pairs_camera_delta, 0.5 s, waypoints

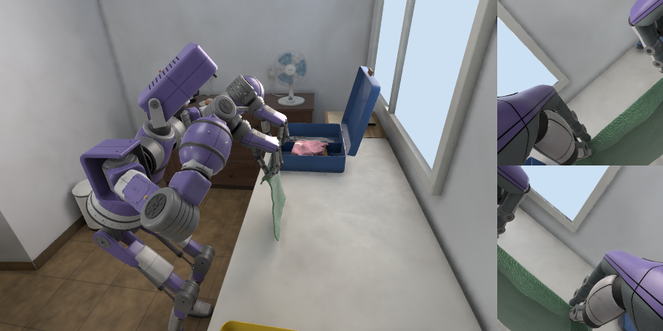R 61 13 829, 17 87 47, 98 -11 -15, 0, tips 15 38 125, 22 52 126, 2 51 125, -13 47 122. L 97 -71 971, 17 87 47, -92 -2 39, 0, tips 15 -36 125, 21 -50 126, 3 -50 124, -13 -47 122. Base. Camera 690, -7 -87 -49

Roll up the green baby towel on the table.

R: position x=+0 y=+0 z=+0 thumb thumb_x=+4 thumb_y=+39 thumb_z=-21 index index_x=-3 index_y=-24 index_z=-12 middle middle_x=+2 middle_y=-10 middle_z=-5 ring ring_x=+0 ring_y=+1 ring_z=+0 | L: position x=+0 y=+0 z=+0 rotation rx=+0.1 ry=-0.1 rz=+0.1 thumb thumb_x=+5 thumb_y=-38 thumb_z=-20 index index_x=-3 index_y=+23 index_z=-12 middle middle_x=+2 middle_y=+9 middle_z=-5 ring ring_x=+0 ring_y=-1 ring_z=+0 | base forward=+1 left=+0 turn_left=+0.0
